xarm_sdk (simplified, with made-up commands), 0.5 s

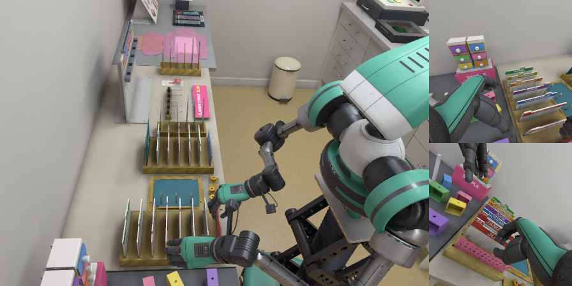R 435 -29 97, 27 -3 -96, 96 -8 27, 13, tips 15 33 124, 23 61 125, 6 60 125, -10 40 66, -21 39 60. L 547 114 171, 0 -56 -83, -100 0 -1, 96, tips 15 12 123, 21 -106 124, 4 -106 125, -13 -107 122, -28 -104 102. Base. Camera 640 632 1001, -18 -73 -65, -98 16 9
right.set_servo_cartesian([434.9, -29.0, 97.3, 164.2, 0.2, 85.0])
right.set_gripper_position(114)
right.move_thumb(14.7, 32.8, 124.3)
right.move_index(23.4, 61.0, 125.4)
right.move_middle(6.0, 60.4, 124.8)
right.move_ring(-9.8, 40.0, 66.0)
right.move_little(-21.5, 39.1, 59.6)
left.set_servo_cartesian([547.2, 114.2, 170.5, -179.5, -33.9, -90.4])
left.set_gripper_position(850)
left.move_thumb(15.0, 12.0, 123.1)
left.move_index(21.1, -105.7, 124.2)
left.move_middle(4.0, -106.2, 125.3)
left.move_ring(-12.6, -106.9, 121.5)
left.move_little(-28.1, -104.4, 102.2)
base.move(0.0, 0.0, 0.0)

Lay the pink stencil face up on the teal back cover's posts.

right.set_servo_cartesian([431.5, -29.6, 55.6, 164.3, 0.2, 85.0])
right.set_gripper_position(45)
right.move_thumb(14.7, 37.8, 124.3)
right.move_index(23.4, 56.0, 125.3)
right.move_middle(6.0, 56.4, 124.8)
right.move_ring(-9.9, 39.5, 66.1)
right.move_little(-21.3, 39.0, 59.9)
base.move(-0.1, 0.1, 0.0)
